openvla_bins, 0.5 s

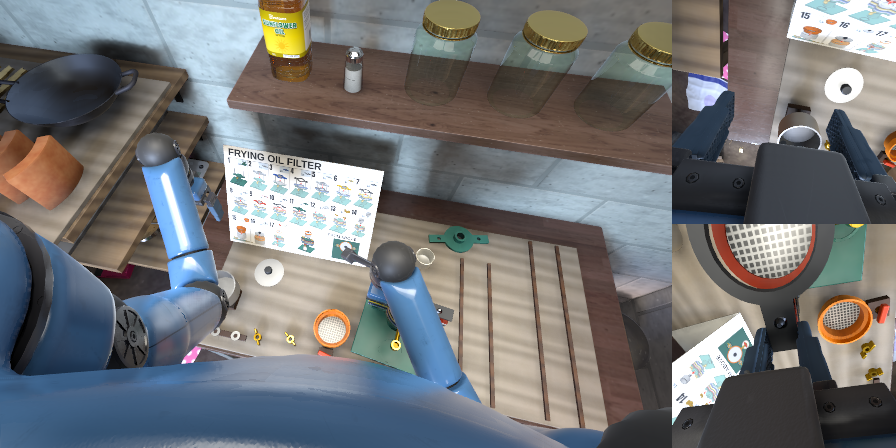R 103 158 768, 0 41 91, -33 86 -39, 27. L -354 -34 829, 0 49 87, 98 17 -9, 94. Base. Camera 1734, 0 -49 -87

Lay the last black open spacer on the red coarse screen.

128 136 146 110 128 126 1 128 128 128 128 128 128 255 128 128 128
